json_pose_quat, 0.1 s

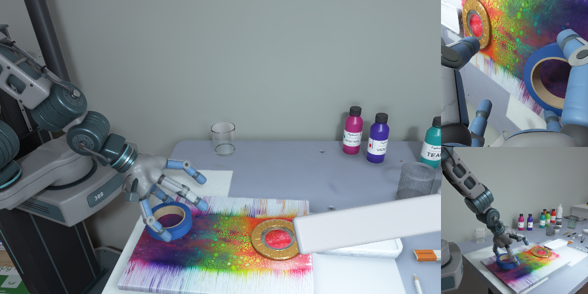R 422 11 107, 55 32 -77, -83 34 -45, 140, tips 0 -74 161, 85 0 159, 0 85 159, -68 0 162. Camera 824 -513 634, -42 75 -51, 89 44 -8
{"arm": {"position": [0.422, 0.011, 0.107], "rotation": [0.333, -0.572, 0.749, -0.044], "gripper": 0.140, "thumb": [0.000, -0.074, 0.161], "index": [0.085, 0.000, 0.159], "middle": [0.000, 0.085, 0.159], "ring": [-0.068, 0.000, 0.162]}}

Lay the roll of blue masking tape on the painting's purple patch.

{"arm": {"position": [0.416, -0.002, 0.088], "rotation": [0.332, -0.573, 0.748, -0.041], "gripper": 0.125, "index": [0.068, 0.000, 0.163], "middle": [0.000, 0.069, 0.163], "ring": [-0.068, 0.000, 0.163]}}
